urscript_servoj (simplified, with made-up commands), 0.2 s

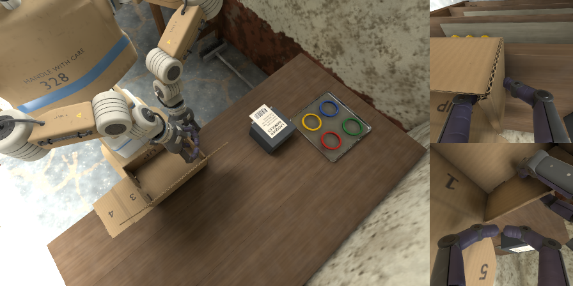R joints 95 -15 -88 51 -62 -8 20, 508 120 922, 35 39 -85, -71 71 4, 5, tips 0 -12 130, 0 10 130. L joints 106 19 -117 110 -55 -19 84, 449 125 851, 40 -16 -90, 9 99 -14, 4, tips 0 9 143, 0 -11 145. Torso joints 447. Base. Camera 733 3 1585, -28 23 -93, 70 71 -3
right: servoj([1.6587, -0.2689, -1.5351, 0.8866, -1.0868, -0.1388, 0.3497])
right: rq_move(244)
right: set_thumb([0.000, -0.012, 0.130])
right: set_index([0.000, 0.010, 0.130])
left: servoj([1.8482, 0.3381, -2.0336, 1.9230, -0.9588, -0.3235, 1.4652])
left: rq_move(248)
left: set_thumb([0.000, 0.009, 0.143])
left: set_index([0.000, -0.011, 0.145])
set_torso([0.447])
set_base([0.000, 0.000, 0.0000])

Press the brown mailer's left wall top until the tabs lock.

right: servoj([1.6582, -0.2576, -1.5316, 0.9048, -1.0903, -0.1441, 0.3546])
right: rq_move(243)
right: set_thumb([0.000, -0.011, 0.130])
right: set_index([0.000, 0.011, 0.130])
left: servoj([1.8470, 0.3376, -2.0342, 1.9223, -0.9585, -0.3247, 1.4650])
left: rq_move(255)
left: set_thumb([0.000, -0.008, 0.134])
left: set_index([0.000, 0.016, 0.131])
set_base([0.000, 0.000, -0.0003])
